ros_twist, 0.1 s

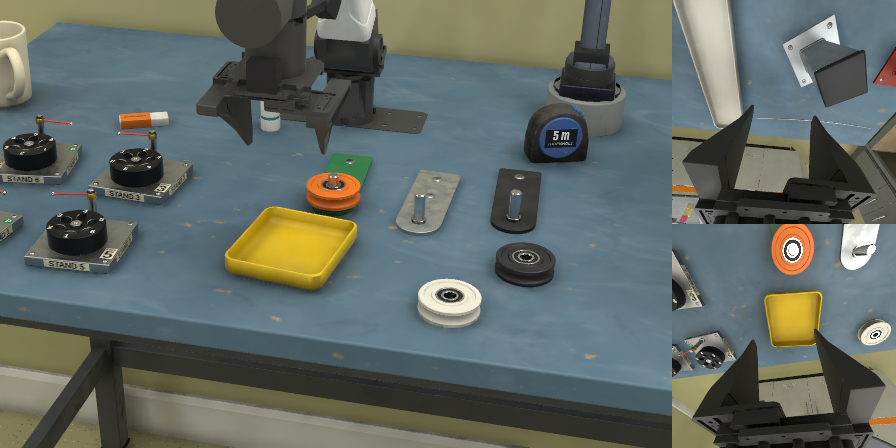R 398 -294 120, 1 -1 -100, 0 100 -1, 75. L 396 295 115, 6 0 -100, 6 100 1, 75. Camera 1391 -26 594, -85 -19 -49, -22 97 2

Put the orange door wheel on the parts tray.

right_twist: {linear: {x: -0.010, y: 0.000, z: -0.014}, angular: {x: 0.00, y: 0.04, z: 0.00}}
right_gripper: {position: 0.075}
left_twist: {linear: {x: 0.000, y: 0.000, z: 0.000}, angular: {x: 0.00, y: 0.00, z: 0.00}}
left_gripper: {position: 0.075}
